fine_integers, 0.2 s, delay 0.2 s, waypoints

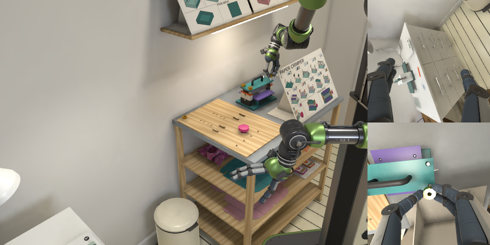R 39 -747 156, -3 -2 -100, -84 -53 4, 16, tips 0 -18 145, 12 15 146, -12 16 147. L 416 191 198, 76 -7 -65, -64 6 -76, 126, tips 0 75 145, 12 -74 147, -12 -74 147. Base. Camera 676 1037 996, -6 -85 -52, -99 10 -6
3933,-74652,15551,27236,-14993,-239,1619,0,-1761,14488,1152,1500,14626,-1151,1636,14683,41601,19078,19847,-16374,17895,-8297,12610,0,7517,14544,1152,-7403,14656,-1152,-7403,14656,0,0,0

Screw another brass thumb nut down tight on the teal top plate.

3883,-74979,14822,27230,-15000,-237,162,0,-1170,14277,1152,1032,14485,-1151,875,14449,41625,19081,19837,-16428,17921,-8301,12610,0,7519,14542,1152,-7410,14652,-1151,-7410,14652,-19,-15,0
